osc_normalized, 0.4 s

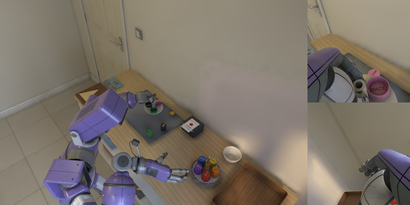R 469 -122 517, 60 63 -49, 74 -67 4, 96, tips 15 -12 123, 21 106 124, 4 106 125, -13 107 122. L 301 590 156, 41 15 -90, 31 -95 -2, 16, tips 15 -31 125, 23 -61 125, 6 -62 125, -10 -42 56. Base. Camera 444 -614 1324, -8 72 -69, 100 9 -2

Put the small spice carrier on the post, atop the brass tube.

[0.000, 0.000, 0.000, 0.000, 0.000, 0.000, -1.00, 0.000, 0.000, 0.000, 0.000, 0.000, 0.000, 0.000, 0.000, 0.000, 0.000, 0.000, 0.000, 0.359, -0.350, 0.102, 0.009, 0.009, -0.450, 0.99, 0.000, 0.000, 0.000, 0.000, 0.000, 0.000, 0.000, 0.000, 0.000, 0.000, 0.000, 0.000, 0.000, 0.000, 0.000]
